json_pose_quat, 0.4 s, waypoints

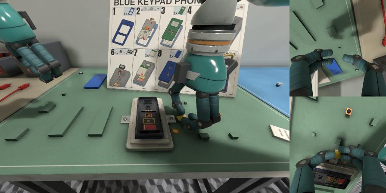R 386 -14 8, -1 0 -100, -79 -62 0, 7, tips 0 -13 129, 12 9 130, -12 13 131. L 361 347 76, 18 7 -98, 14 99 9, 21, tips 0 20 129, 12 -18 131, -12 -18 130. Base. Head 17 34. Camera 192 25 188, 79 24 -56, 29 -96 0
{"right": {"position": [0.386, -0.014, 0.008], "rotation": [0.000, -0.899, 0.438, 0.003], "gripper": 0.007, "thumb": [0.000, -0.013, 0.129], "index": [0.012, 0.009, 0.130], "middle": [-0.012, 0.013, 0.131]}, "left": {"position": [0.361, 0.347, 0.076], "rotation": [0.088, 0.076, 0.992, 0.040], "gripper": 0.021, "thumb": [0.000, 0.020, 0.129], "index": [0.012, -0.018, 0.131], "middle": [-0.012, -0.018, 0.130]}, "base": [0.000, 0.000, 0.000], "head": [0.291, 0.599]}

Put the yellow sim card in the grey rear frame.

{"right": {"position": [0.384, -0.010, 0.033], "rotation": [0.012, -0.959, 0.283, -0.010], "gripper": 0.000, "thumb": [0.000, -0.011, 0.128], "index": [0.012, 0.007, 0.129], "middle": [-0.012, 0.009, 0.129]}, "left": {"gripper": 0.022, "index": [0.012, -0.019, 0.131], "middle": [-0.012, -0.019, 0.131]}}
